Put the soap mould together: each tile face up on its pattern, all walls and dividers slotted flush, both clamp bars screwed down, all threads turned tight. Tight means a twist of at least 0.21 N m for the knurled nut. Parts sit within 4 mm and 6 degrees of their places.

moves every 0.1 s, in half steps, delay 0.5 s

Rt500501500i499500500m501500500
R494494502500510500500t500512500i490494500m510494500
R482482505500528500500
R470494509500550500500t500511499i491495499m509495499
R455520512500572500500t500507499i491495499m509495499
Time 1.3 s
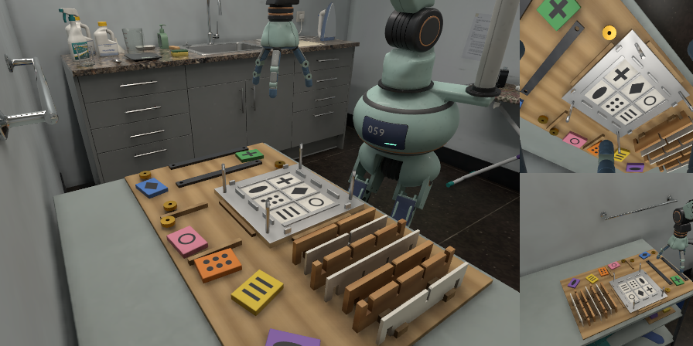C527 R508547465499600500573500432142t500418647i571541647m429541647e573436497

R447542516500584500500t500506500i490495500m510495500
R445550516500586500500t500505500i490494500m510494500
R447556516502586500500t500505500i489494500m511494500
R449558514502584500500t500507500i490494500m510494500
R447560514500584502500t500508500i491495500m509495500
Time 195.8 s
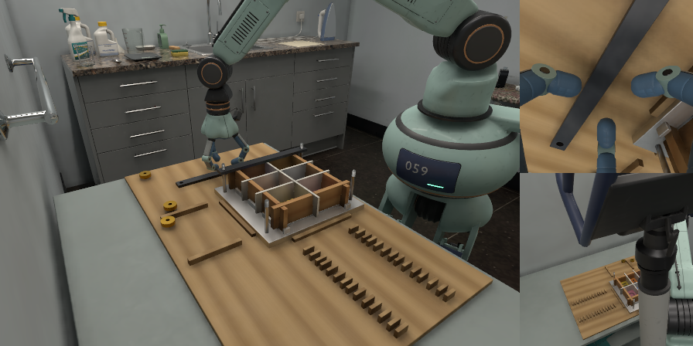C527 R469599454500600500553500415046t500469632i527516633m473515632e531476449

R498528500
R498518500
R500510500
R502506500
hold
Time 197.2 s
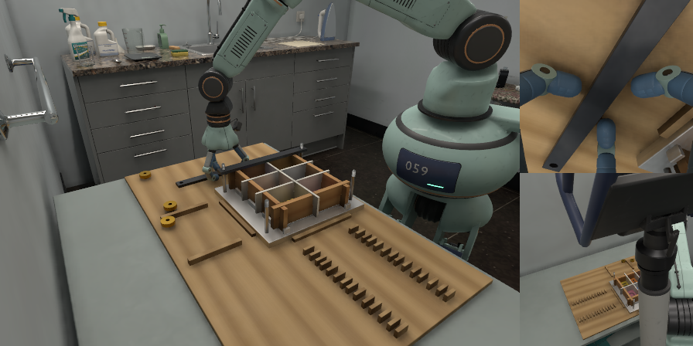C527 R469607454500600500553501415046t500469632i527516632m473515632e529481448

Rt500507498m507496497
Rt500506499i494497498m506497498
R500498500t500506499i496497499m505497499
R502484498t500507498i496496498m504496499
R504464496t500508498i496495499m504495499
R510442490t500509497i496494498m504494498
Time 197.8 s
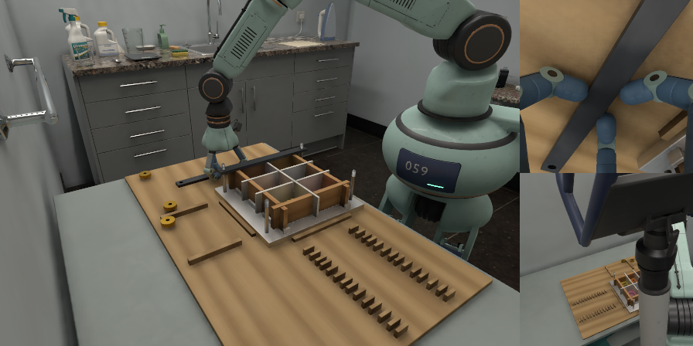C527 R469607454500600501553501416027t500475630i517510629m483510629e529481448

R519428481
R536424464498502498500i495495496m505495496
R550428450498504498500
R561438439498504498500
R565448435498504496500
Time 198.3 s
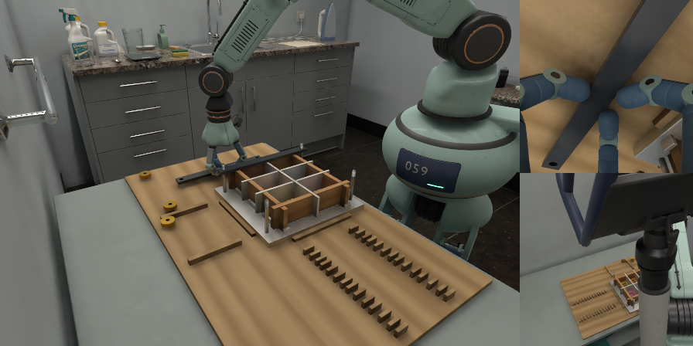C527 R470602454500600501553501415022t500476632i513510630m487510630e530479448

R567460433498504496500
R571466429
R573472427498502498500
R573480427
R575486425496500496500
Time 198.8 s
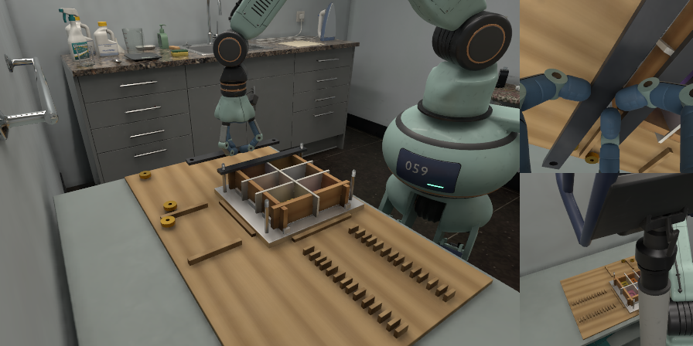C527 R482584441500600499551499414020t500477633i511511629m489511629e542461442

R573490427496498496500
R571496429496498496500
R569502431498496496500
R563510439498496498500
R550516450498496498500
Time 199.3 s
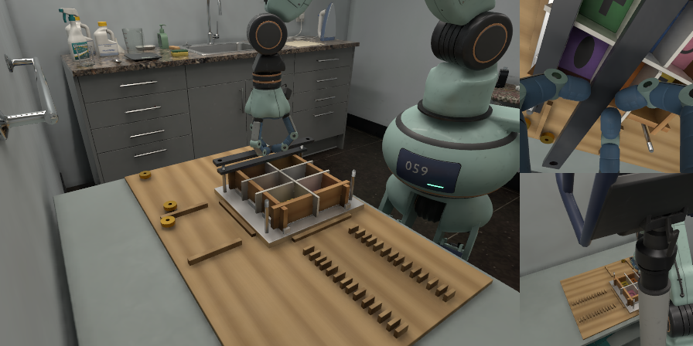C527 R502576421502600498549497413020t500477633i511511629m489511629e556449434

R534524465
R523528479498498498500
R510516490
hold
R500500500
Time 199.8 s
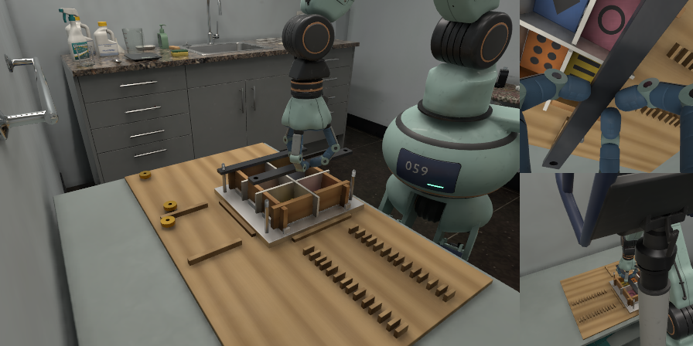C527 R520577403504600496552495415020t500477633i511511629m489511629e565444426

hold
hold
R498506502498500502500
R498514502498500504500
R500514502
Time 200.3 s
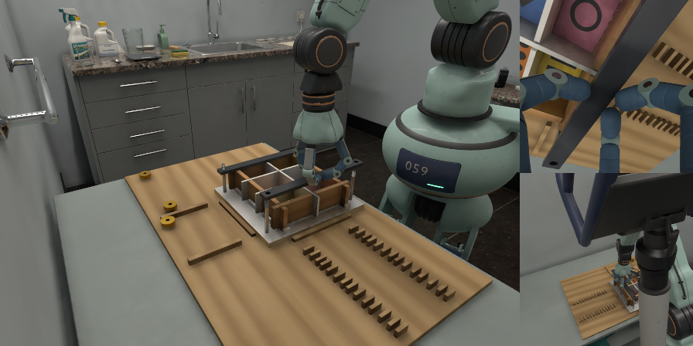C527 R524581399505600495553493415020t500477633i511511629m489511629e565446422

R500512500
R500510500
R500508500498500500500
R500504500
hold
hold
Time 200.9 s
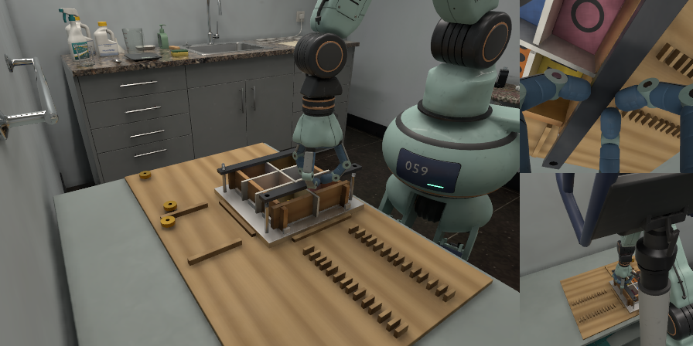C527 R524583399503600494553493415020t500477633i511511629m489511629e564447422

R500508498
R500518498502502500500
R498520500
R498516500
hold
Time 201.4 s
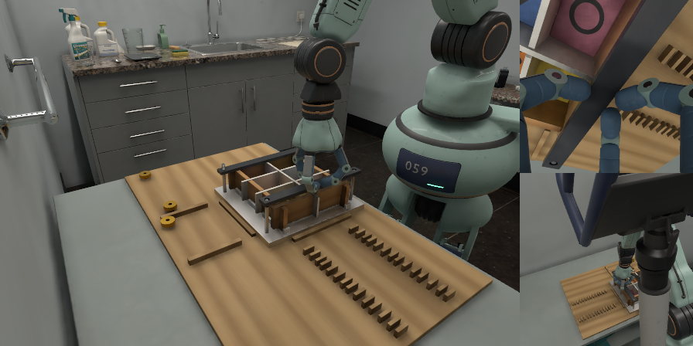C527 R524585399503600493553493415020t500477633i511511629m489511629e562448421

hold
R502500500
hold
R500500500i498495498m502496498
Rt500504497i502498500m498498500
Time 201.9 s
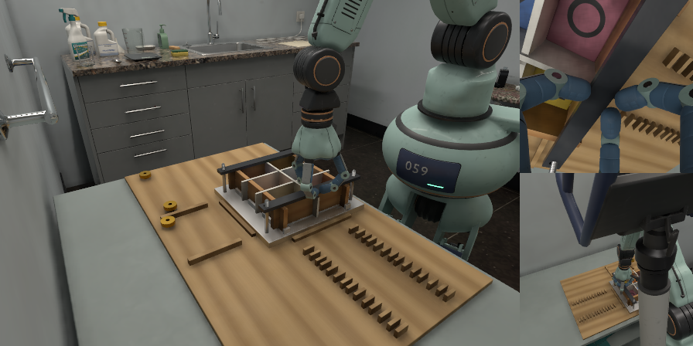C527 R524589399504600494552493415020t500477633i511511629m489511629e560451420

Rt500498499i509502502m490502502
Rt500492501i515505503m485505503
Rt500491502i515505503m485505503
Rt500494501
R500498500t500496500i504501501m496501501
R500484500
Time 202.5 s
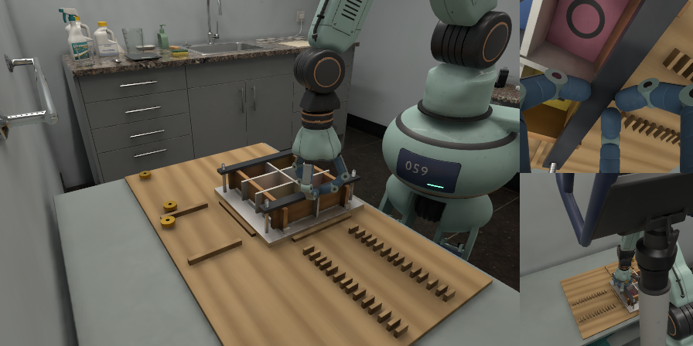C527 R524589399503600494552493415020t500477632i511511629m489511629e560451420

R500468500502500502500t500499500
R500454500506500504500t500501500
R502448500508500504500
R500452500506500502500
R500462500506500502500
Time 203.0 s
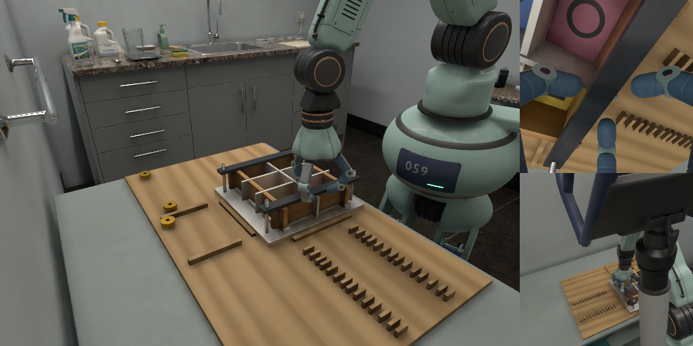C527 R524589399503600494552493415047t500468633i527516632m473516632e560451420

R500478500
hold
hold
hold
B499498500
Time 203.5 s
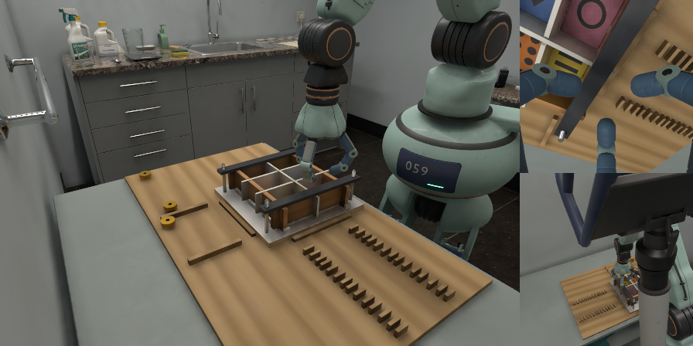C527 R524577399500600499552499415046t500469633i527515633m473516632e568444422

B498494500
B497489500
R498500502 B496485500
B495481500
B494477500
B493474500
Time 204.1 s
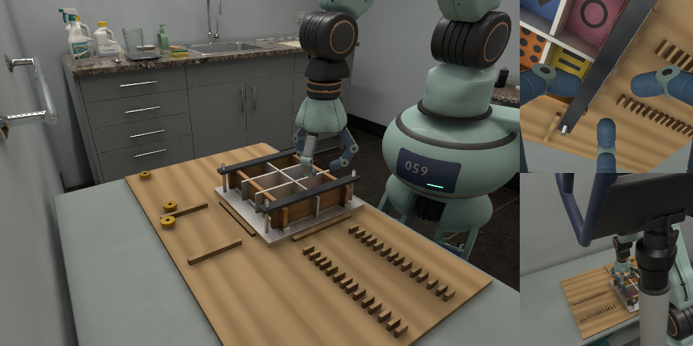C527 R524575399500600500552500415046t500469633i527515633m473516632e570442423

B493471500
B492468500
B491466500
B490465500
B490464499
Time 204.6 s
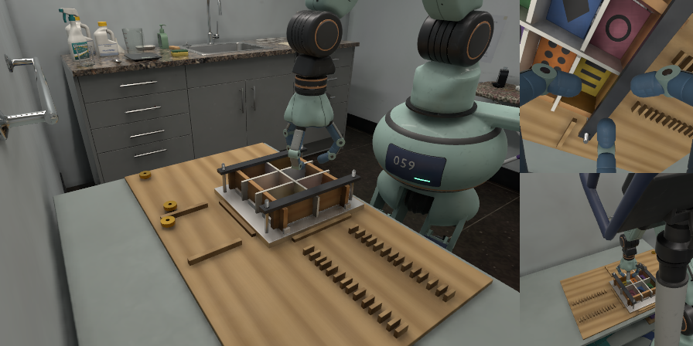C527 R518575408500600500552500415046t500469633i527515633m473516632e565442431

B490463499
B490462500
B490463500
B491464500
B491466500
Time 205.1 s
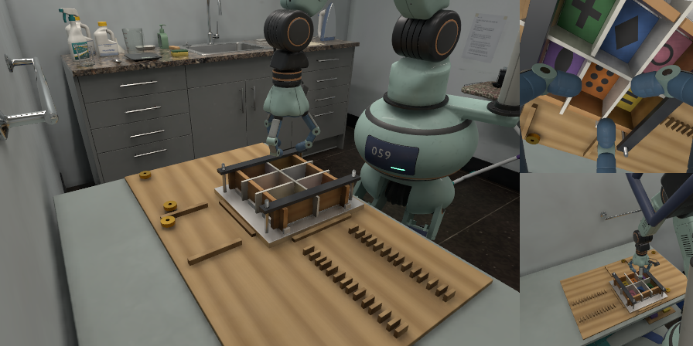C527 R508575424500600500552500415046t500469633i527515633m473516632e555442446

B491468500
B492470500
B493472500
B493475500
B494478500
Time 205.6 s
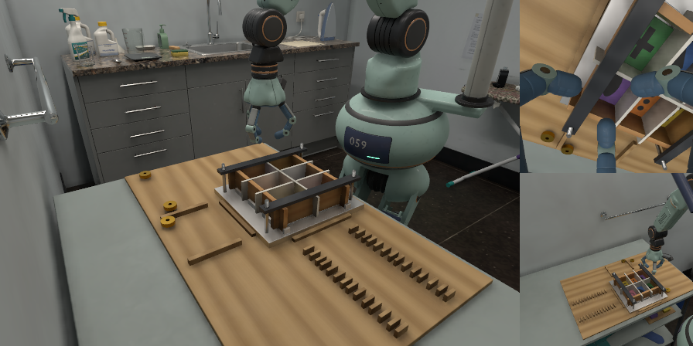C527 R497575442500600500552500415046t500469633i527515633m473516632e544442465

B495482500
B496486500
B498491500
B499495500
hold
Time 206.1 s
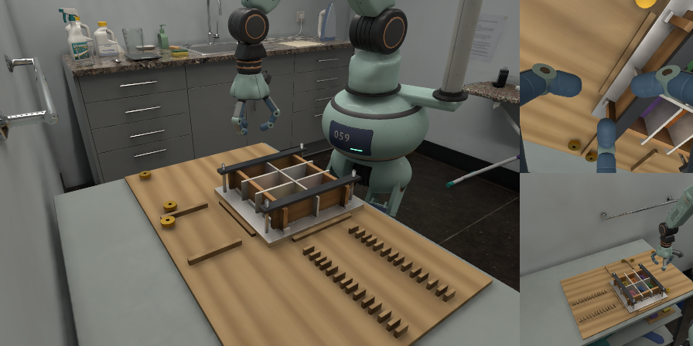C527 R488575456500600500552500415046t500469633i527515633m473516632e535442479

hold
R492482500500498500500t500502500i498499500m502499500
R480468497500496500500t500501500i497498499m503498499
R454474494500492500500t500502500i499499500m502499500
R430492489500486500500t500503499i496497499m504497499
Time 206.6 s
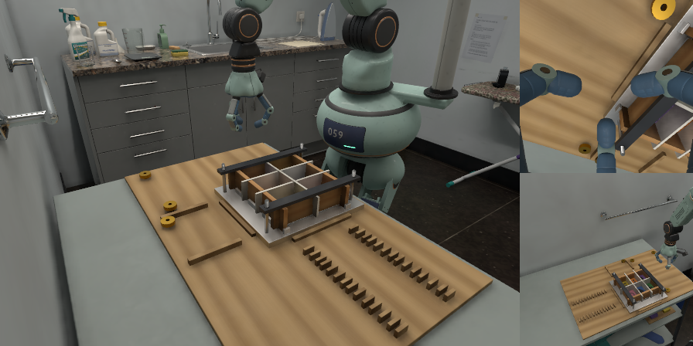C527 R485575461500600500552500415046t500469633i527515633m473516632e531442485

R415510486500484500500t500501500i500500501m500500501
R405520486500482500500
R405528486500480500500
R409532486498480502500i501501500m499501500
R409536486498480502500
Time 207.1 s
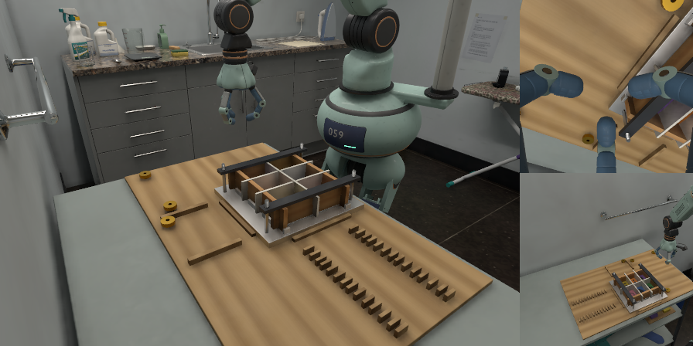C527 R479570460500600500556500417042t500471633i525514632m475514632e531442486

R408538488500480502500
R408542488500478502500
R411544486500478502500
R414544488500480502500
R420546488498482502500
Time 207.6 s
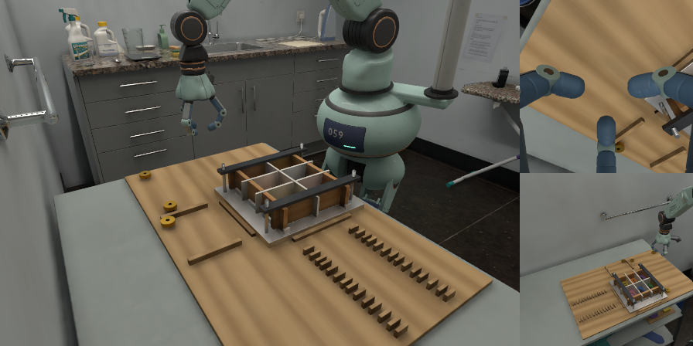C527 R453576456501600500570499429041t500471633i525514633m475514633e515456482

R432544489498484502500
R444542491500486502500
R460536494500490502500
R476530497
R488518497498498502500
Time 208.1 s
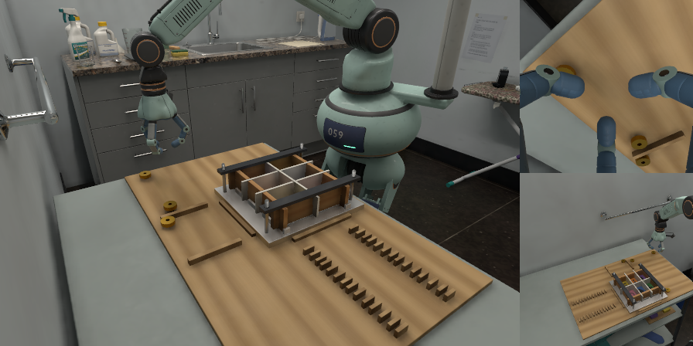C527 R429588453501600501583500444042t500471633i525514633m475515633e500478480

hold
hold
hold
R498516496502498500500
R498532492502496500500
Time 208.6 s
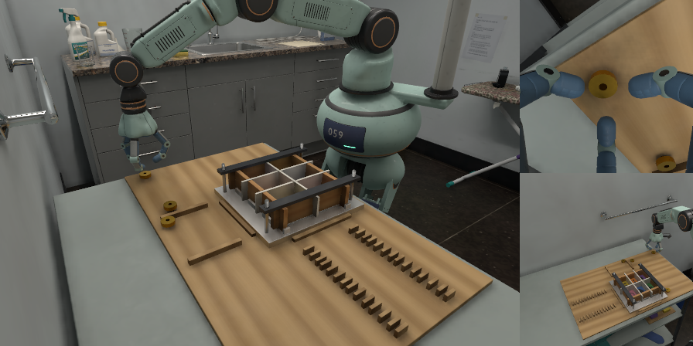C527 R418598452501600500588500452042t500471633i525514633m475515633e492499479

R500536494
R498528498
R500518500
R500510500
hold
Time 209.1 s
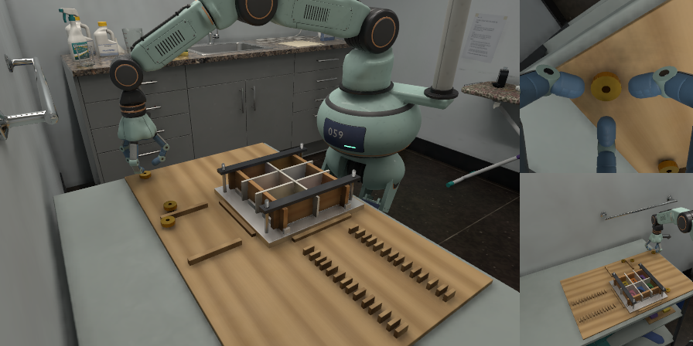C527 R417600451500600500588500453042t500471633i525514633m475515633e491501479

R500502500
hold
hold
Rt500506500i495497500m504497500
hold
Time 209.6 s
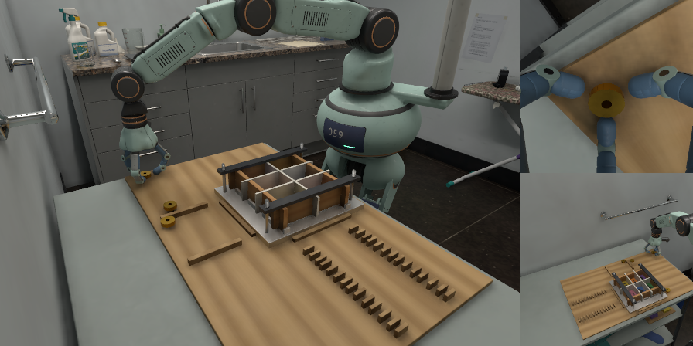C527 R417606450500600500589500454042t500471633i525514633m475515633e490506478

Rm504497500
Rt500503500i495497500m505498500
Rt500502500i495497500m505498500
Rt500503500m505498500
Rt500503500i499500500m502499500
Rt500500499i497499498m502498498
Rt500503497i493496496m506496496
